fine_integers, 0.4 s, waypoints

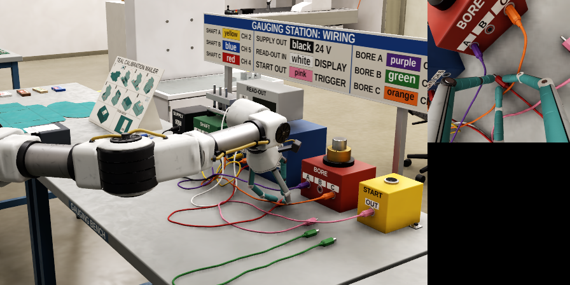R 791 -257 874, 48 30 -83, -70 -44 -56, 17, tips 0 -15 198, 13 7 198, -12 7 198. Base. Camera 62 -1521 1447, 38 88 -28, 92 -40 -1
79137,-25746,87371,-22680,12505,-3873,1676,0,-1521,19804,1299,718,19786,-1227,732,19772,0,0,0

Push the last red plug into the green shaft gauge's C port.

77923,-26432,86504,-22667,12486,-3897,2529,0,-1925,19979,1676,938,19979,-1596,983,19964,-6,1,1
